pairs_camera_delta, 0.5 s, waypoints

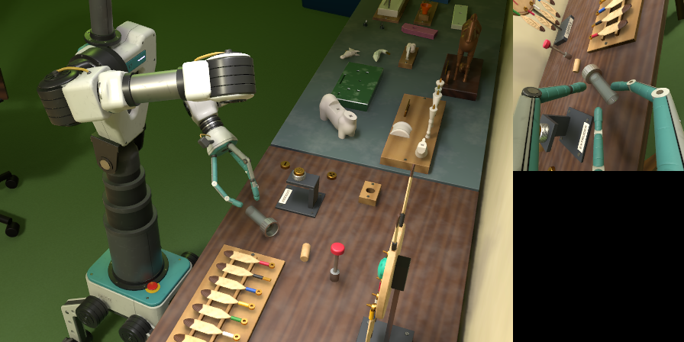R -16 69 1596, 47 86 -18, -42 40 81, 48, tips 0 -30 199, 27 15 199, -27 15 199. Base. Camera 1088, 0 -79 -61

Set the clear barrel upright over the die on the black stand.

position x=+24 y=+44 z=-12 rotation rx=+1.5 ry=+7.2 rz=-1.4 grip=+1 thumb thumb_x=+0 thumb_y=+1 thumb_z=+0 index index_x=+0 index_y=+0 index_z=+0 middle middle_x=+0 middle_y=+0 middle_z=+0 | base forward=+0 left=+0 turn_left=+0.0
